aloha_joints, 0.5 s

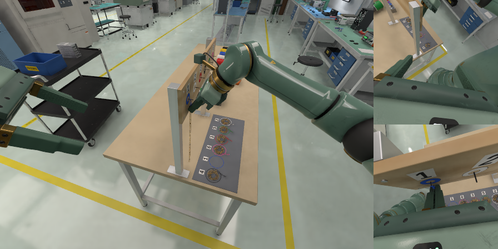R joints 81 14 -70 79 -117 84 -44, 526 57 1167, 10 57 -82, 99 -17 0, 1. L joints 16 74 28 144 -92 97 -24, 282 232 1300, 34 -64 -69, -84 -54 8, 110. Torso joints 447. Base. Camera 115 13 1488, 71 11 -69, 15 -99 0
[0.281, 1.283, 0.497, 2.513, -1.603, 1.699, -0.418, 1.00, 1.422, 0.252, -1.230, 1.376, -2.039, 1.464, -0.773, 0.01, 0.447, 0.000, 0.000, 0.000]

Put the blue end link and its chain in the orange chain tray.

[0.282, 1.284, 0.496, 2.513, -1.603, 1.698, -0.417, 1.00, 1.426, 0.265, -1.228, 1.389, -2.035, 1.469, -0.774, 0.00, 0.447, 0.000, 0.000, 0.000]
